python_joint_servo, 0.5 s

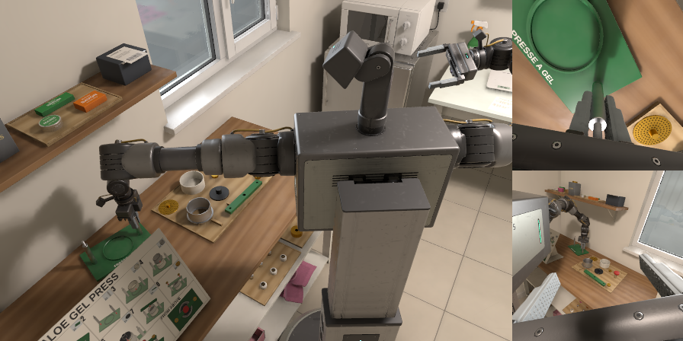R joints 49 66 -7 126 -47 49 -107, 375 -235 556, -4 99 -15, 92 10 38, 110. L joints 55 95 -95 77 -50 11 -15, 224 754 77, 0 0 -100, 100 -2 0, 17. Torso joints 846. Base. Camera -723 218 1156, 74 6 -66, 2 -100 -7
right.servo_j([0.849, 1.157, -0.122, 2.197, -0.816, 0.861, -1.863])
right.gripper.move(0.110)
left.servo_j([0.955, 1.657, -1.666, 1.348, -0.881, 0.196, -0.267])
left.gripper.move(0.017)
torso.move(0.846)
base.move(0.000, 0.000, 0.000)

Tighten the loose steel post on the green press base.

right.servo_j([0.849, 1.157, -0.121, 2.199, -0.815, 0.860, -1.861])
left.servo_j([0.830, 1.656, -1.562, 1.348, -0.863, 0.207, -1.457])
left.gripper.move(0.000)
